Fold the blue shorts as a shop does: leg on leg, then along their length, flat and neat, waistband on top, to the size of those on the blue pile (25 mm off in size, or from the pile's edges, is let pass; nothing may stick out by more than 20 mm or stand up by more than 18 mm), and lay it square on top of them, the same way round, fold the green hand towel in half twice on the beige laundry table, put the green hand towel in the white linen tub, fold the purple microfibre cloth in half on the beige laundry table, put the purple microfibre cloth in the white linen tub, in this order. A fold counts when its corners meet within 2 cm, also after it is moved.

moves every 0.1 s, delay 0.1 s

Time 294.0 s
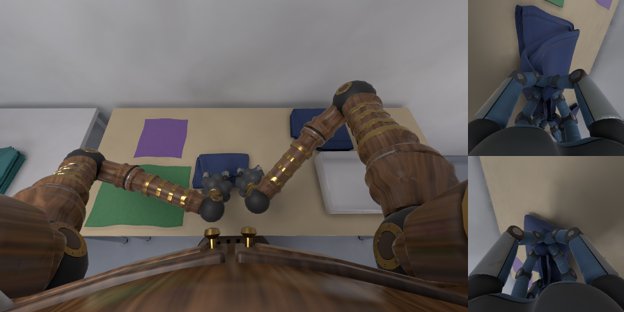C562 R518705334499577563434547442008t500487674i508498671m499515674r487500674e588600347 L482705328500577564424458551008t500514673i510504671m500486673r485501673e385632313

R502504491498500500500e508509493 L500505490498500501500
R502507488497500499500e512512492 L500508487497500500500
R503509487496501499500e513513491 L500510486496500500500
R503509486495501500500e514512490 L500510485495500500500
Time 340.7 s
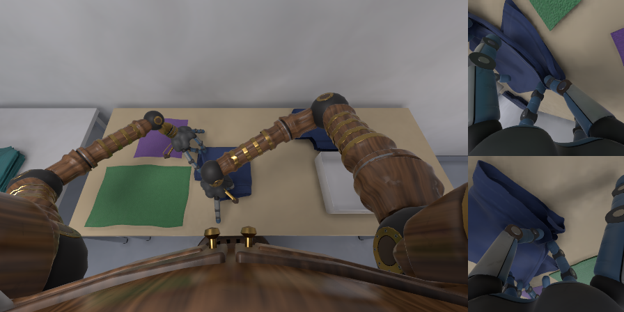C562 R483716320500599512400500499017t500480678i644500660m500517677r358500661e574610345 L459713371558581493419558494000t500508682i616500677m500489683r372500672e362626293

Rt500505497i498500502m500493496r499500499
Rt500501499i501500500m500498499r496500496
Rt500504498i497500502m500494497r497500497
Rt500506497i495500504m500490495r501500500
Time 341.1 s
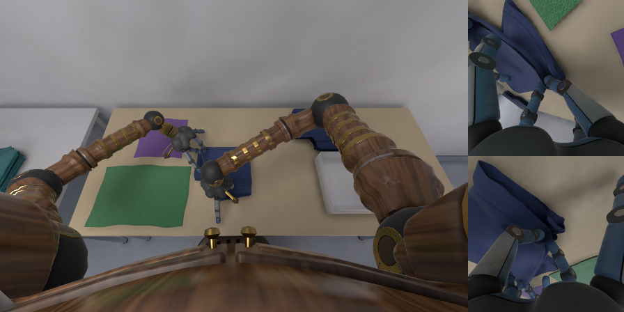C562 R483716320500599512400500499013t500482677i645500659m500515677r359500662e574610345 L459713371558581493419558494000t500508682i616500677m500489683r372500672e362626293

Rt500510495i492500507m500486492r504500503
Ri494500505r505500504
Rt500505498i495500504m500493496r504500503
Ri495500504r503500502
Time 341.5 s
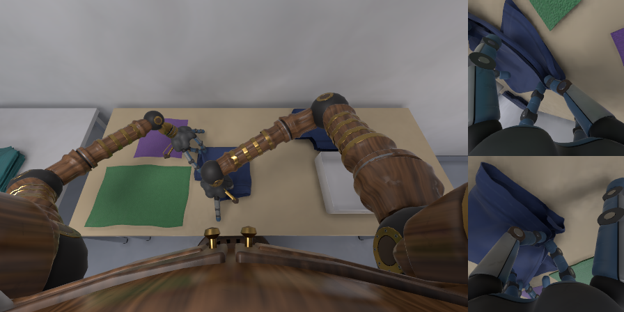C562 R483716320500599512400500499001t500487675i636500666m500508673r367500668e574610345 L459713371558581493419558494000t500508682i616500677m500489683r372500672e362626293

Ri496500503
Rm500492495r502500501
Rt500505497r503500502
Ri499500500r504500502
Rr504500502
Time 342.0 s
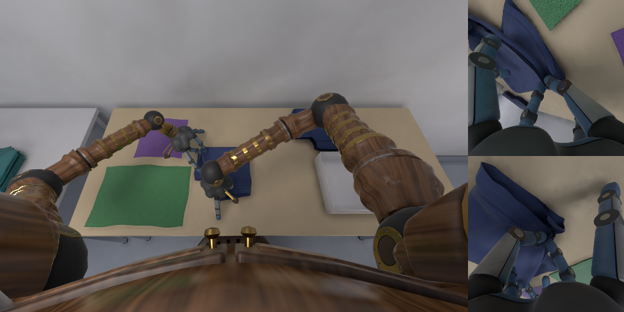C562 R483716320500599512400500499001t500488675i630500671m500508674r371500671e574610345 L459713371558581493419558494000t500508682i616500677m500489683r372500672e362626293

Ri499500500
Ri495500503r504500502
Ri493500504r505500502
Rr505500502
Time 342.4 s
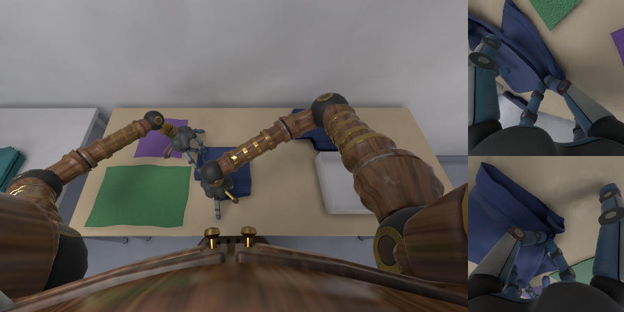C562 R483716320500599512400500499001t500488675i627500672m500508674r376500673e574610345 L459713371558581493419558494000t500508682i616500677m500489683r372500672e362626293

Rr505500502
R500497499i497500501r505500502
R498494498
R498492498i497500501
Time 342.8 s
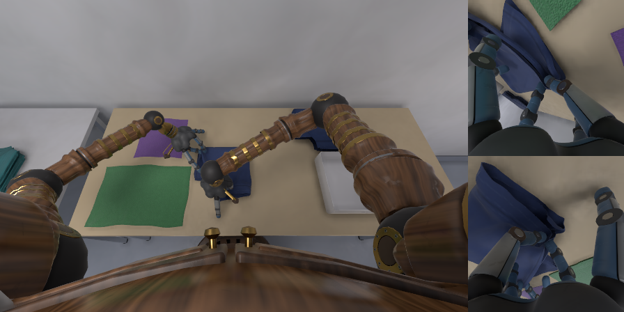C562 R482715320500599512400500499001t500488675i621500675m500508674r382500676e574610345 L459713371558581493419558494000t500508682i616500677m500489683r372500672e362626293

R498492498i496500501
R498493498
R498493498i498500501
hold
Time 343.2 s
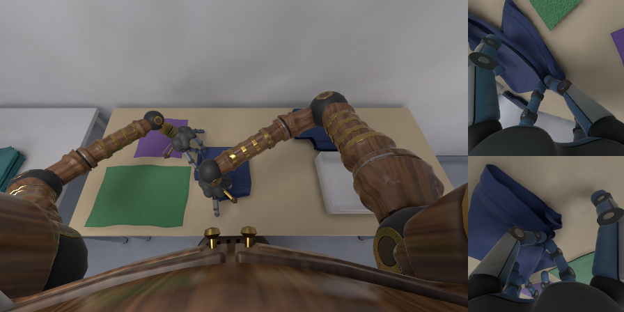C562 R481712320500599512400500500001t500488675i616500677m500508674r384500677e573609346 L459713371558581493419558494000t500508682i616500677m500489683r372500672e362626293

R500498499
hold
hold
Lt500466476i499500500m500548463r501500501
Lt500471481i498500501m500541472r502500501
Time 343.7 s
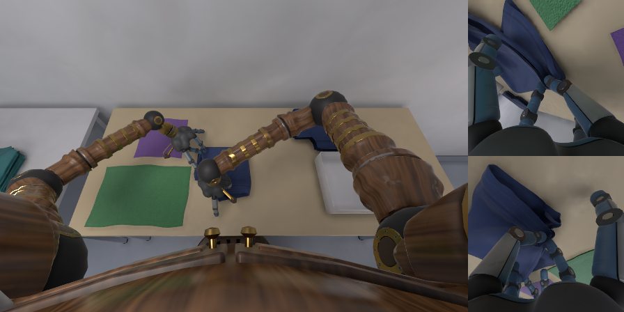C562 R481711320500599512400500500001t500488675i615500677m500508674r384500677e573609346 L459713371558581493419558494000t500508682i616500677m500489683r372500672e362626293

Lt500477486i497500501m500532480r501500501
Lt500483490i498500501m500525486
Lt500485492i500499500m500521489r496500497
Lt500487493i501500500m500518491
Lt500488494i503500499m500515492r495500497
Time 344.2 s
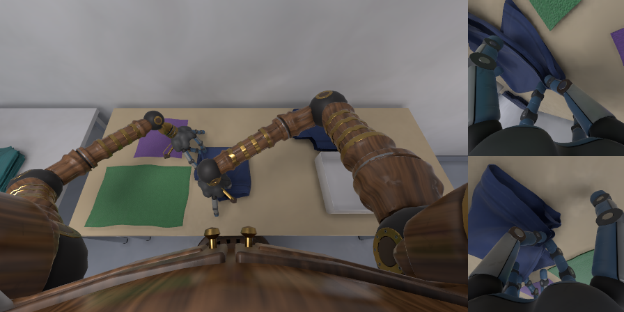C562 R481711320500599512400500499001t500488675i615500677m500508674r384500677e573609346 L459713371558581493419558494000t500509682i613500678m500489683r375500674e362626293

Lt500489495i506500497m500513494r492500495
Lt500490495i509500496m500512494r490500493
Li511500495r492500494
Lt500491496i510500494m500511495r493500495
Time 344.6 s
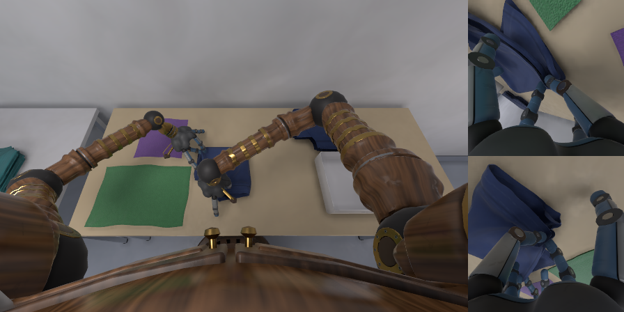C562 R481711320500599512400500499001t500488675i615500677m500508674r384500677e573609346 L459713371558581493419558494000t500509683i619500675m500489684r370500671e362626293

L502499499i509500495r492500494
Li507500495r492500494
Li506500496r494500495
Li504500497m500510496
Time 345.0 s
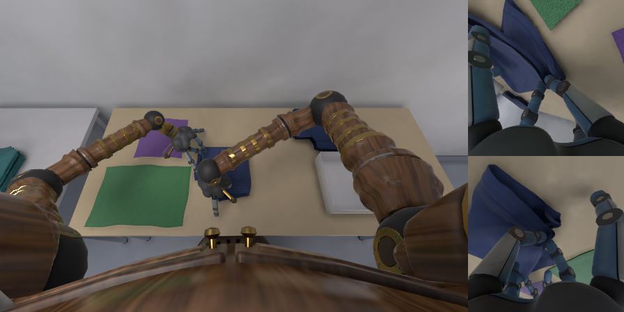C562 R481711320500599512400500499001t500488675i615500677m500508674r384500677e573609346 L459713371558581493419558494000t500509683i632500669m500489684r365500667e362626293

Lt500492496i504500497r495500496
L501499500i503500498
L501499502t500491496i503500498r495500496
L501499503
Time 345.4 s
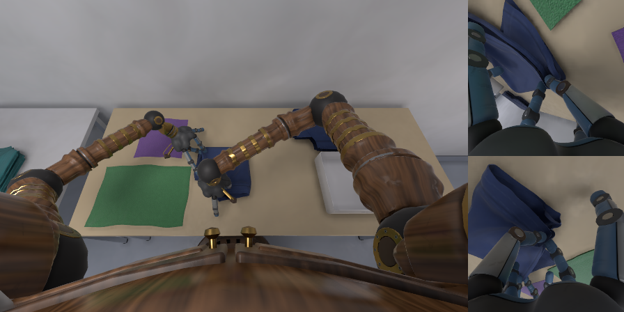C562 R481711320500599512400500499001t500488675i615500677m500508674r384500677e573609346 L459713371558581493419558494000t500510683i636500665m500490684r362500665e362626293

L500499504
L500499505r498500498
L501499505
L502499505
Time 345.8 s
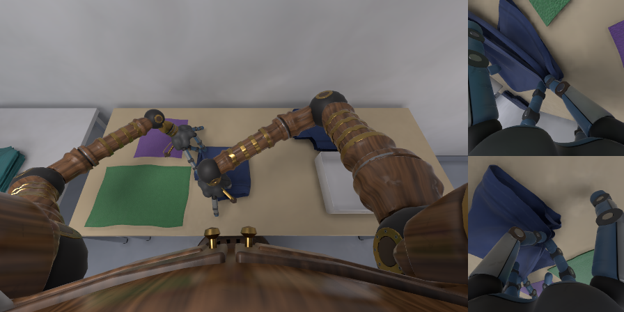C562 R481711320500599512400500499001t500488675i615500677m500508674r384500677e573609346 L459713373558581493419558494000t500509683i638500664m500489684r360500663e363626294

L501499505
L500499504i500500499
L500499504
L501499503i501500499
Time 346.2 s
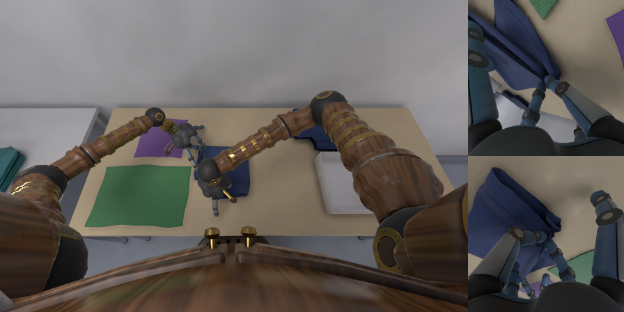C562 R481711320500599512400500499001t500488675i615500677m500508674r384500677e573609346 L459713376558581493419558494000t500509683i638500664m500489684r362500664e364626296

hold
hold
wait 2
L500499501
L500500503
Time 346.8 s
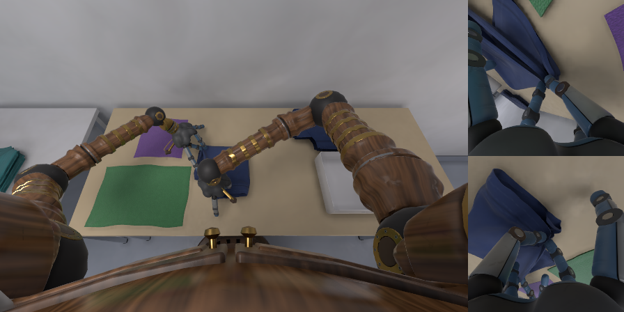C562 R481711320500599512400500499001t500488675i615500677m500508674r384500677e573609346 L460713376558581493419558494000t500509683i639500663m501489684r362500664e365626297

L501500505
L501499505
L500499505
L500500505
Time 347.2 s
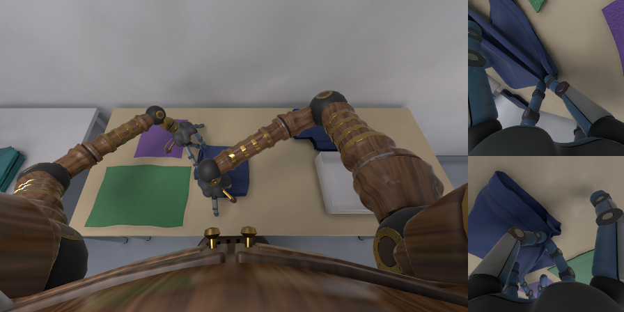C562 R481711320500599512400500499001t500488675i615500677m499508674r384500677e573609346 L460713378558581493419558494000t500509683i639500663m501489684r362500664e366626298

L500500505
L500499504
hold
L500499501
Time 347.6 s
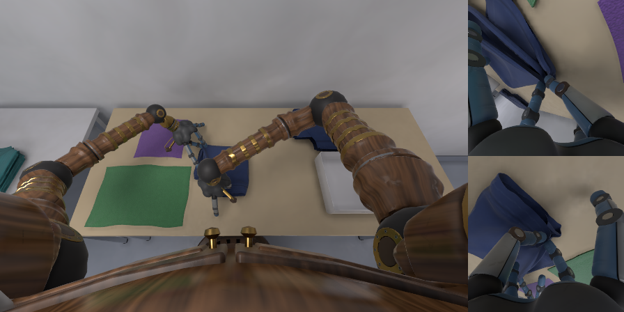C562 R480711320500599512400500499001t500488675i615500677m497508674r384500677e573609346 L460713380558581493419558494000t500509683i639500663m502489684r362500664e367626299

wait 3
R502500496
R502500494
R503500493
R503501493
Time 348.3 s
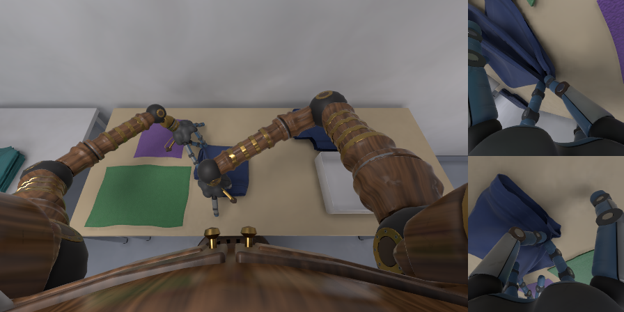C562 R481711319500599512400500500001t500488675i615500677m497508674r384500677e573609346 L460713380558581493419558494000t500509683i639500663m502489684r362500664e367626299

R503501493
R503501492
R503501492
R502501493
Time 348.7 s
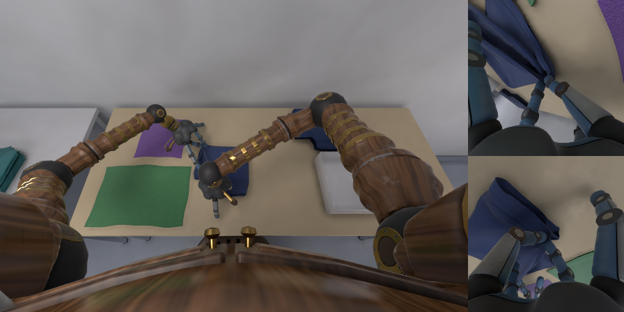C562 R481712318500599512400500499001t500488675i615500677m496508674r384500677e573610345 L460713380558581493419558494000t500508683i639500663m504488684r362500664e367626299

hold
hold
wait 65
L499498501t500494497r495500496
L499497501t500495497i503500498m495509495
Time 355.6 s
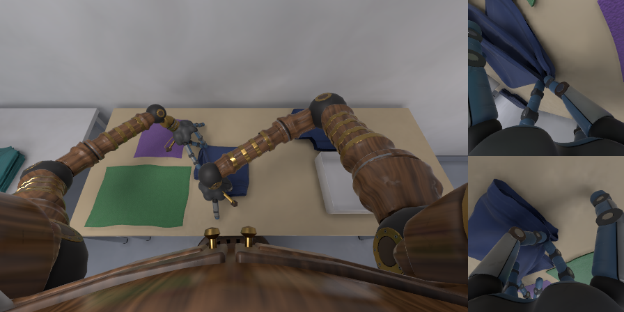C562 R481712317500599512400500499001t500488675i615500677m496508674r384500677e573610345 L460713380558581493419558494000t500508682i639500663m505488684r362500664e367626299

L498497501t500505499i506500495m495502496r495500496
L498497500t500499497i506500495m495506495r495500495
L498497499t500506498m496500494
L499497499t500498496m497503495r496500496
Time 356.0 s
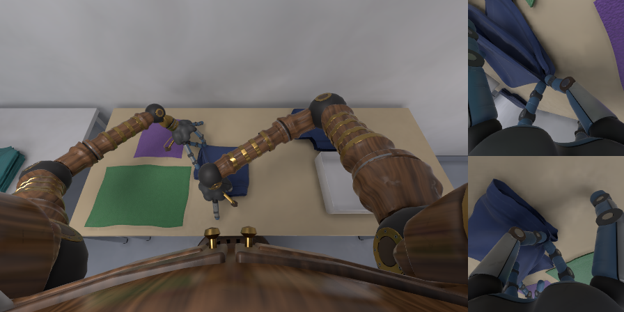C562 R481712316500599512400500499001t500488675i615500677m496508674r384500677e573611345 L459713381558581493419558494002t500510681i645500658m502489682r357500661e366626299

L499497500t500503496m497497495r497500497
L499497499r497500497
L499497499t500509498m499490498
L500497498t500507501m501492502r497500497e500496504
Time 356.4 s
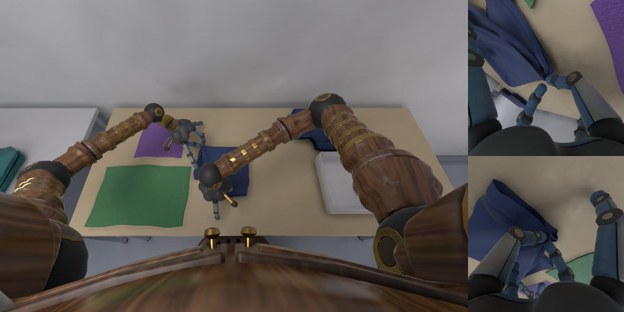C562 R481712316500599512400500499001t500488675i615500677m496508674r384500677e573611345 L458712381558581494419558494007t500514677i646500658m499487676r359500662e366626299

L499498499t500509502m501490503r497500497
L499498499t500507502m501492503r497500497
L499498499t500508501m501491502r497500497
L499497499t500503501m500496501r497500497
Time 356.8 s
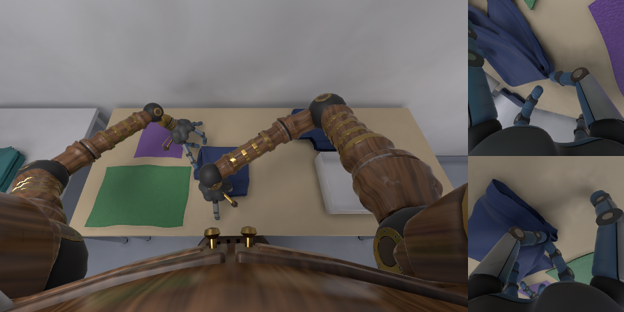C562 R481712316500599512400500499001t500488675i615500677m496508674r384500677e573611345 L457711381558581493419558494029t500525678i646500658m500476678r362500664e365625299

Lt500506500m500493500r496500496
L499498499m500495500
Lr494500495
hold
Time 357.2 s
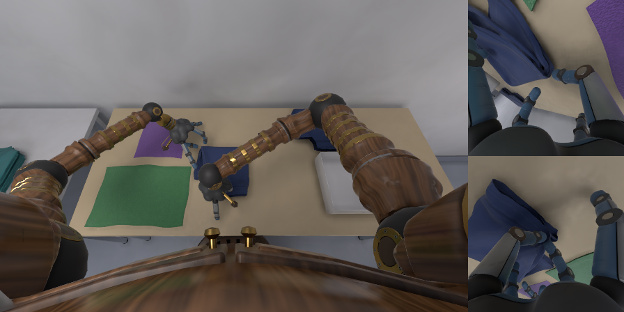C562 R481712316500599512400500499001t500488675i615500677m496508674r384500677e573611345 L456711381558581493419558494042t500531679i646500658m500469679r363500665e365624299

hold
L494495500t500502500m500498500r495500496
R501499499t500501499i508500496m504497498r492500496 L486492501t500503500m500497500r495500496
Rt500495502i517500491m504507502r483500491 L486491502501501501500t500503500m500497500r495500496
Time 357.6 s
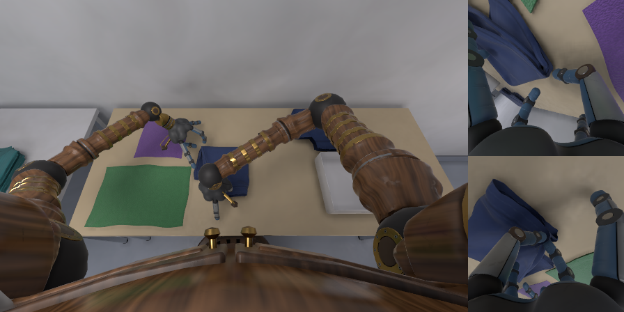C562 R481712316500599512400500499001t500488675i616500677m496508674r384500677e573611345 L454710381558581493419558494046t500533678i646500658m500467679r359500662e364624298

R500499499t500492504i527500483m503512505r475500485 L491490502501503502500t500503500m500497500r496500496
R500499499t500489503i522500484m501516505r483500489 L495490502501505502500
Rt500494502m500509503r486500489 L497490502502507503500m500498500
R501499499t500494500i505500495m500508501 L497490503502508503500
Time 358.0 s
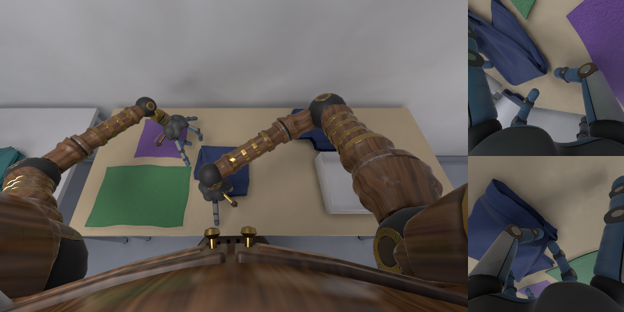C562 R481712316500599512400500499023t500478679i642500661m500521678r360500663e573611345 L450706383556583492417556500052t500536679i646500658m500464679r355500658e362621299

Rt500497500m500503500r495500496 L497489503502507503500t500501500m500498500
R500499499t500495500m500505500 L498489503502507503500m500499500e501487514
Rt500497500i501500500m500503500 L499489502502508503500t500502500m500498500
R500499499t500496500m500505500 L499490502502507503500m500499500
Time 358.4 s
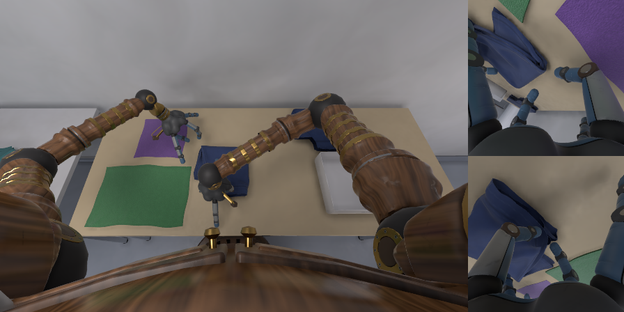C562 R481712316500599512400500499034t500473679i646500657m500527678r354500657e573611345 L448702384551585488415552512055t500537679i646500658m500463679r354500658e362616304

L499491503502507503500t500502500m500499500
Rt500496500m500505500 L500491502502507503500m500499500
R500499499 L501492502502506503500
Rt500496500m500504500 L500493502502506503500m500499500
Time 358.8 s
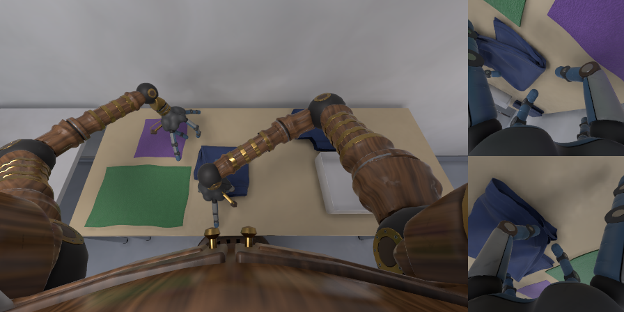C562 R481712316500599512400500499043t500468679i646500657m500532678r354500658e572611345 L447698385545588486415548522058t500539679i646500658m500461679r354500658e362611308

L501494501502505502500
L501496500501503501500
L501498499
hold
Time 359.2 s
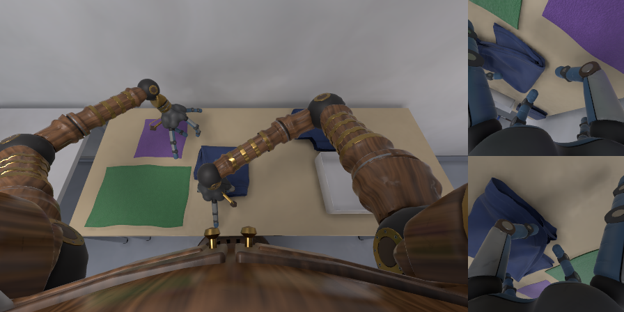C562 R481712316500599512400500499049t500465679i646500657m500535678r354500658e572611345 L447696386542589485415545529059t500539679i646500658m500461679r354500658e363609311

hold
R501486501t500498500m500501500 L502498500500503500500t500501500m500499500
R502473504t500497500m500503500e504483508 L503497502501507500500t500502500m500498500
R504471507500499500500 L503497503501510500500
R506476509499497500500t500498500m500503500 L503498502501511500500
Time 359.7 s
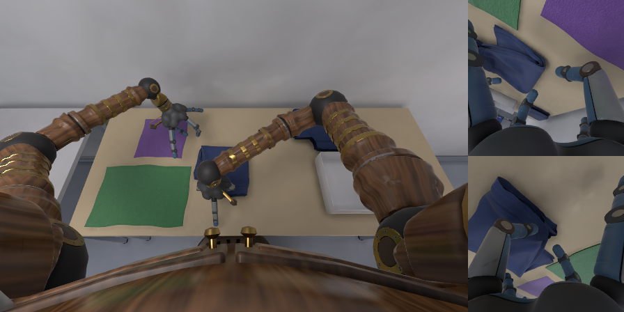C562 R481706317500599512400500499052t500464679i646500657m500536678r355500658e573607347 L448696387542589483417545533061t500540679i646500658m500460679r354500658e364608312

R508481511497493500500 L503497503502510500500t500501500m500499500e509494514
R512484513496490500500t500498500m500502500 L504497503502510500500t500501500m500499500
R517485517496489500500 L504497503501511500500m500499500
R520486520495488500500t500498500m500502500 L504497503501512500500t500502501m500498500
